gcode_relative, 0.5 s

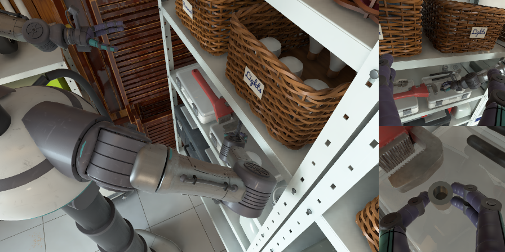R 386 -316 86, 77 5 -64, 7 -100 0, 18, tips 0 -16 97, 8 14 98, -8 14 98. L 306 -6 446, 39 -92 -7, -92 -40 4, 83, tips 0 50 96, 8 -49 97, -8 -49 97. Camera -135 -371 801, 56 24 -79, 36 -93 -3

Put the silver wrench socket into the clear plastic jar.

T1 G91 G1 X0.2 Y-0.1 Z8.7 A0.0 B0.0 C0.0 S1.2
T1 M100 (thumb) 0.0 16.2 -6.6
T1 M100 (index) 0.0 -5.8 -3.9
T1 M100 (middle) 0.0 -11.2 -3.4
